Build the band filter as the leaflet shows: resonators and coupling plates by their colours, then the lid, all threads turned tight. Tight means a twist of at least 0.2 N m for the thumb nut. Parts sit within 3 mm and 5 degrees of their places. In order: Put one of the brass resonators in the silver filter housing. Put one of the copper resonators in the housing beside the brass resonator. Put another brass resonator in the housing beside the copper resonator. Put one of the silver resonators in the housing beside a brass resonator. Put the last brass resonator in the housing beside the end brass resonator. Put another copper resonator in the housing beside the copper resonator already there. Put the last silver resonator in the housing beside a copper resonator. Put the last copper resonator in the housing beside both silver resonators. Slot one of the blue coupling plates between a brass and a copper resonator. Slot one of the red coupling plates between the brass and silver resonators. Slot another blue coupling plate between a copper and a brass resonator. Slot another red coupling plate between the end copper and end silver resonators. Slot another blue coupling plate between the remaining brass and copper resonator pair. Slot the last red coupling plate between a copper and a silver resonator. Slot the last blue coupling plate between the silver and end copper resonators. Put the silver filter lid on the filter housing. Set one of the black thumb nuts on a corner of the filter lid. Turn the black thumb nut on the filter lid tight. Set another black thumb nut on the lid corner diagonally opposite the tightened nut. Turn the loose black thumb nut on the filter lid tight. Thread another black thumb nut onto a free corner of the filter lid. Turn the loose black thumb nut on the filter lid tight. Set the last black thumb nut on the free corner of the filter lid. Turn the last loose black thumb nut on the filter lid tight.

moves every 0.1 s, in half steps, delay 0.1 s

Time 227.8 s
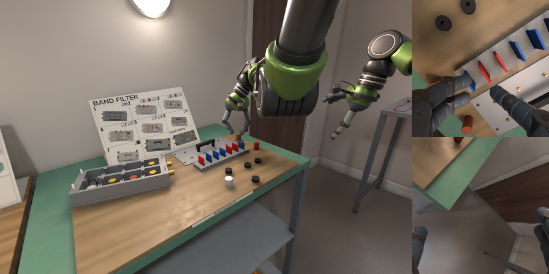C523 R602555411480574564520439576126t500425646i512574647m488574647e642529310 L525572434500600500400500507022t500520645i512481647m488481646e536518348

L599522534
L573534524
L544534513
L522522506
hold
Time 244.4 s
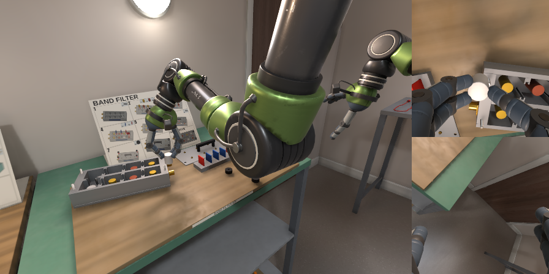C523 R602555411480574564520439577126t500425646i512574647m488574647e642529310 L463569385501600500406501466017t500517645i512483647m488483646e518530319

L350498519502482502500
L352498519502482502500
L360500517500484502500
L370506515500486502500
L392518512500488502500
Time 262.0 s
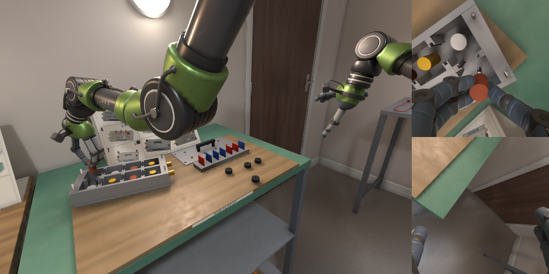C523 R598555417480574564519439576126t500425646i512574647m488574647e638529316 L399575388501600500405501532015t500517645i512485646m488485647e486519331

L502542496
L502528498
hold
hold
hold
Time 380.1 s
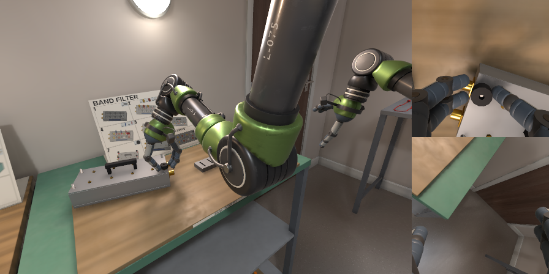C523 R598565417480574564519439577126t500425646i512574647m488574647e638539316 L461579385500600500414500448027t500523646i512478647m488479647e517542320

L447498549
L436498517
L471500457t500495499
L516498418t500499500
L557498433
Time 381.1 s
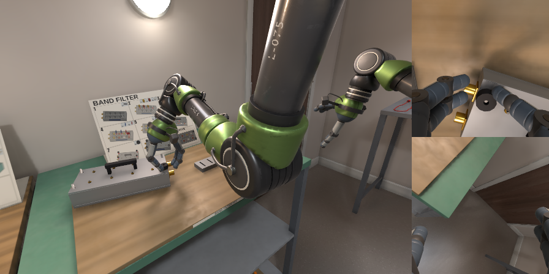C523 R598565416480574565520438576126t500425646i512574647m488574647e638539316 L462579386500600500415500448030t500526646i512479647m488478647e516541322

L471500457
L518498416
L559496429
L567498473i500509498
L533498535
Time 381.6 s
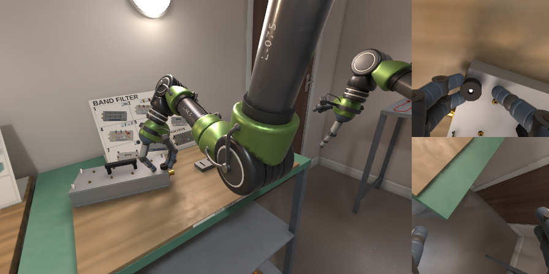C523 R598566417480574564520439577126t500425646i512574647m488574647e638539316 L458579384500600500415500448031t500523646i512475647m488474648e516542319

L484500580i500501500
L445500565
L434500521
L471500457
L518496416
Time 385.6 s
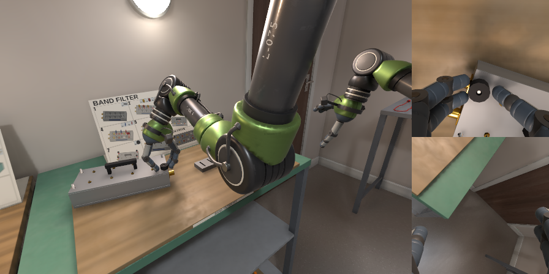C523 R598565417480574564520439576126t500425646i512574647m488574647e638539316 L459580386500600500414500448027t500523646i512479647m488479647e515541322

L502498498
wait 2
Lt500495500i500505500m500505500
hold
Lt500495500i500505500m500505500
Lt500495500i500505500m500505500
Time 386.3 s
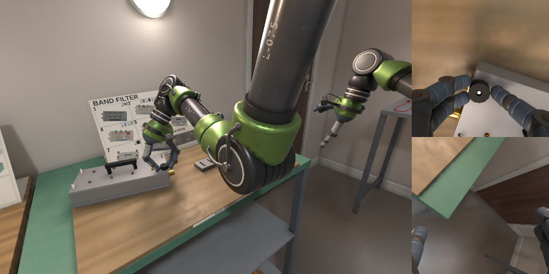C523 R598565417480574564520439576126t500425646i512574647m488574647e638539316 L459580386500600500414500448021t500520646i512482647m488482647e516541322

Lt500499500i500502500m500506500
Lt500494498i500504498m500505498
Lt500483492i500513494m500513494
Lt500473485i500521490m500520490
L500498498500508500500t500471484i500522490m500522489
L502496500500524500500
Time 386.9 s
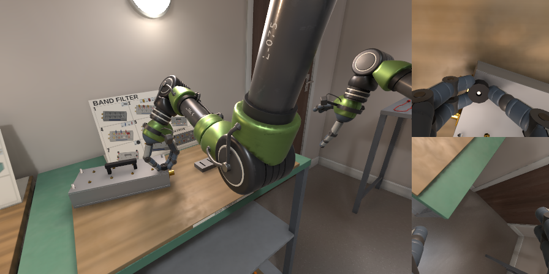C523 R598565417480574564519439577126t500425646i512574647m488574647e638539316 L459580386500600500414500448013t500516644i512485646m488485646e516541322

L502496500500538502500t500473486
L502496500500546502500i500522490
L502496500500550502500
L502496500500550500500
L502496500500546500500
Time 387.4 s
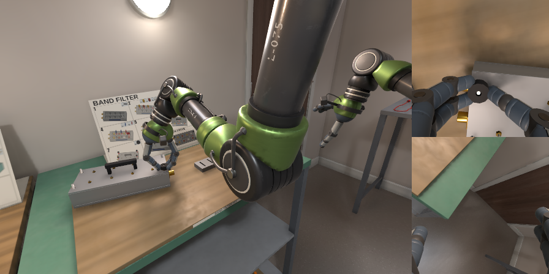C523 R598565417480574564519439576126t500425646i512574647m488574647e638539316 L458580386500600500404500472013t500516644i512485646m488486646e517542318

L502496500502536500500
L502496500502528502500
L502496500500522502500
L502496500500520502500
L502496500500518500500
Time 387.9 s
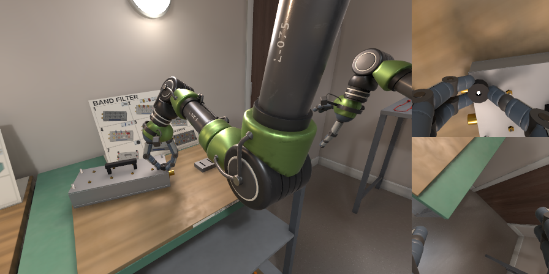C523 R598565417480574564519439576126t500425646i512574647m488574647e638539316 L458580386500600500400500493013t500516644i512485646m488486646e519543315

L502496500500518500500
L502496500500518500500
L502496500500518500500
L502496500502520502500
L502496500500520502500
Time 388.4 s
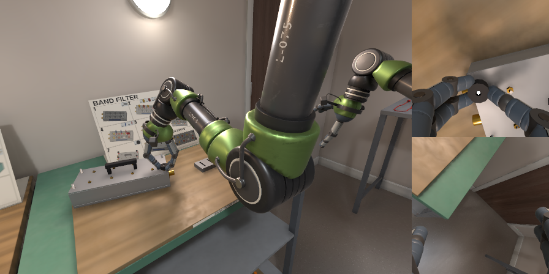C523 R598565417480574564519439576126t500425646i512574647m488574647e638539316 L458580386500600500400500504013t500516644i512485646m488486646e520543314

L502498498500498500500
hold
hold
hold
hold
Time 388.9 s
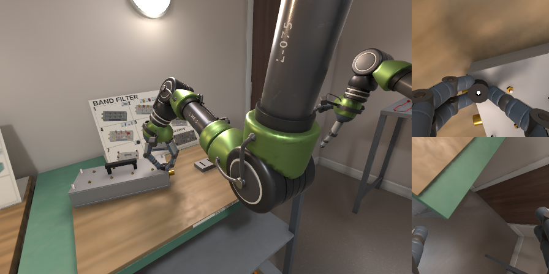C523 R598565417480574564520439576126t500425646i512574647m488574647e638539316 L458580386500600500400500505013t500516644i512485646m488486646e520543314

Lt500477489i500520492m500518492
Lt500490496i500508497m500508497
Lt500501500i500499500m500499500
Lt500502500i500498500m500498500
Lt500503500i500497500m500497500
Lt500503500i500497500m500496500
Lt500506500i500494500m500492500
Li500494500m500492500
Li500496500m500495500
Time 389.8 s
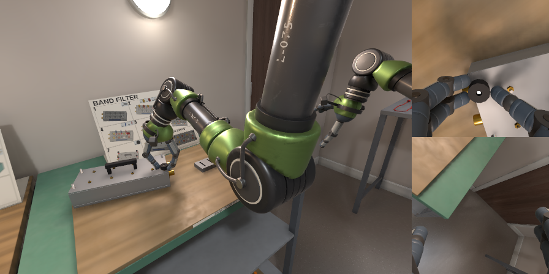C523 R598565417480574564520439576126t500425646i512574647m488574647e638539316 L459580386500600500400500505026t500522645i512479646m488479646e520543314

hold
Lt500501501
L502484498
L504464498
L522450498500502500500
L548446497
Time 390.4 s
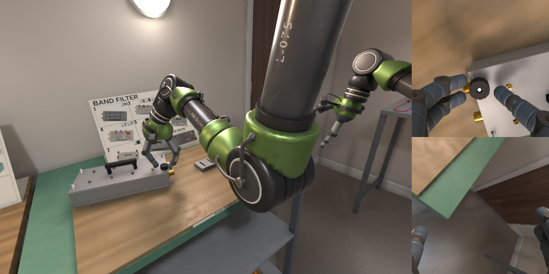C523 R598565417480574564520439576126t500425646i512574647m488574647e638539316 L459577386500600500400500505032t500525646i512476646m488476646e520543314

L584460494500504500500
L614478492500504500500
L632494489500506500500
L640506489500506500500
L642512489500506500500
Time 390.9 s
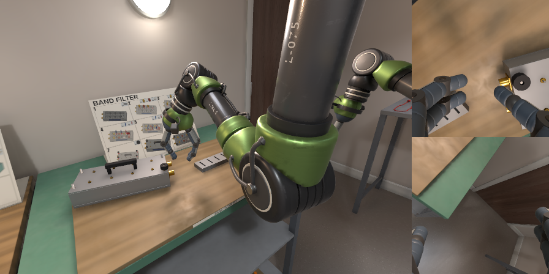C523 R598565417480574564520439576126t500425646i512574647m488574647e638539316 L477571386499600500400500508032t500525646i512476646m488476646e524544309

L644514489500506498500
L644516489500506498500
L642514489500506498500
L642516489500506498500
L640518489500506498500
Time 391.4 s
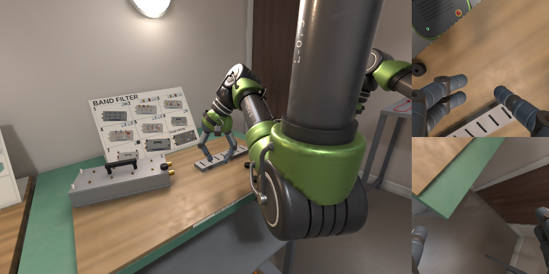C523 R598565417480574564520439576126t500425646i512574647m488574647e638539316 L506574384499600500401499512032t500525646i512476646m488476646e527544300

L632524489500506498500
L618530492500506498500
L592538494
L566542495
L538536497500502498500
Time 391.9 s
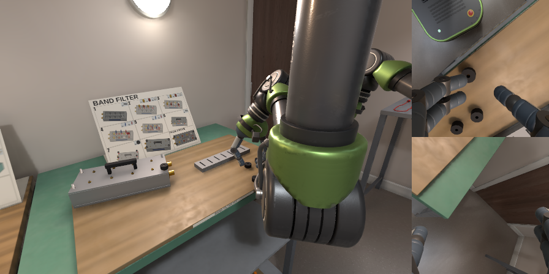C523 R598565417480574564520439576126t500425646i512574647m488574647e638539316 L529580383499600500401499515032t500525646i512476646m488476646e526544299

hold
hold
L502502498
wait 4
L498500500
hold
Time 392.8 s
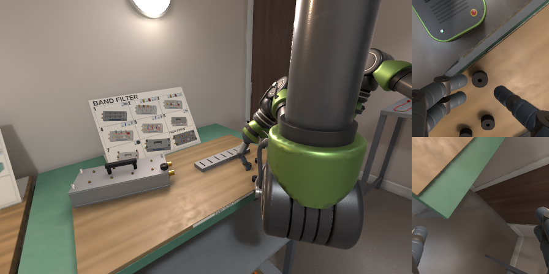C523 R598565417480574564520439576126t500425646i512574647m488574647e638539316 L532584383500600500401500516032t500525646i512476646m488476646e526544298

hold
hold
L502520500
L502538500500498500500
L502548500
L500544500
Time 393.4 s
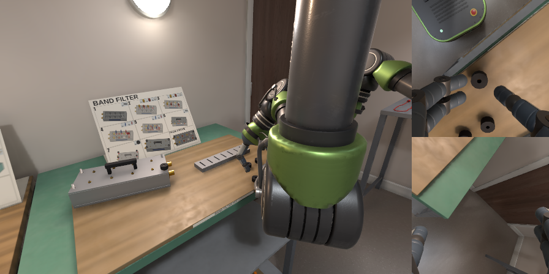C523 R598565417480574564520439576126t500425646i512574647m488574647e638539316 L532585383500600500401500516032t500525646i512476646m488476646e526544298

L500538498
L500530498
L500520498
hold
hold
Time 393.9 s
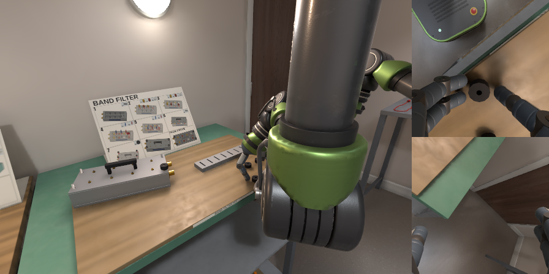C523 R598565417480574564520439576126t500425646i512574647m488574647e638539316 L532594383500600500401500515032t500525646i512476646m488476646e526544298

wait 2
Lt500495500i500504501m500504501
hold
Lt500494500i500505500m500504500
Lt500494500i500506500m500506500
Lt500495500i500506500m500506500
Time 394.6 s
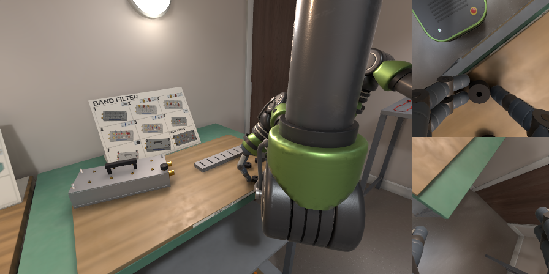C523 R598565417480574564520439576126t500425646i512574647m488574647e638539316 L532594383500600500401500515023t500520646i512480647m488479647e526544298

Lt500494500i500506500m500505500
Lt500499500i500506500m500506500
Lt500496499i500503499m500503499
Lt500493497i500504498m500505498
Lt500489496i500506497m500506497
L500490498
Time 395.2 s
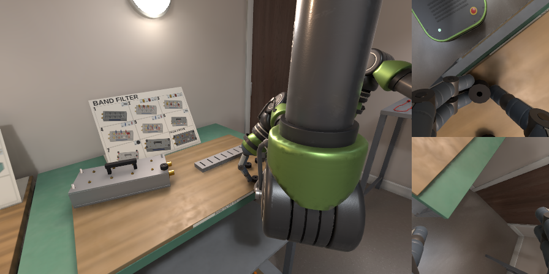C523 R598565417480574564520439576126t500425646i512574647m488574647e638539316 L532594383500600500401500515017t500518646i512484647m488484647e526544298

L500468498500498500500i500507497m500507497
L498440498502496500500i500508497
L492414498504492500500
L474398499506488500500
L450388499512484500500
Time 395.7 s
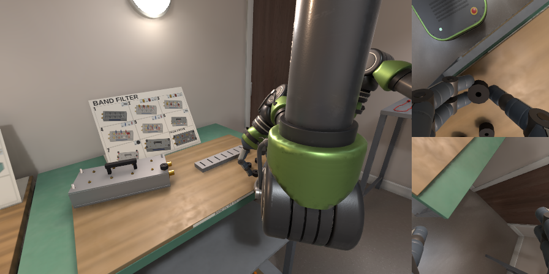C523 R598565417480574564520439576126t500425646i512574647m488574647e638539316 L532587383500600501401500514015t500516646i512484647m488484647e526544298

L420400500514482502500
L390426500516480504500
L368456501516480506500
L356478501516478506500
L352490501514478508500
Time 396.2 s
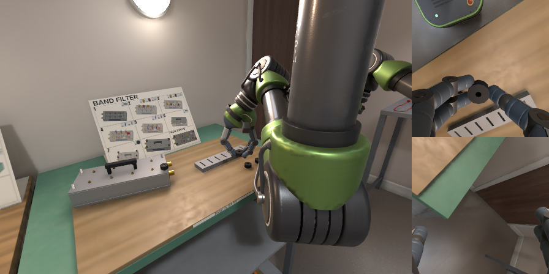C523 R598565417480574564520439576126t500425646i512574647m488574647e638539316 L516569384499600510400499502015t500516646i512484647m488484646e527544298

L350496503512478508500
L350498503510476510500
L350498503506476510500
L350498503504476508500
L348500505502476506500
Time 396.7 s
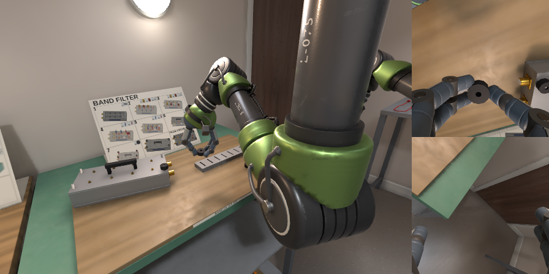C523 R598565417480574564520439576126t500425646i512574647m488574647e638539316 L489568384493598517401496487015t500516646i512484647m488484646e528544299

L348500505502476506500
L348500505500474504500
L348498505498474502500
L348498505498476500500
L348496505496476498500
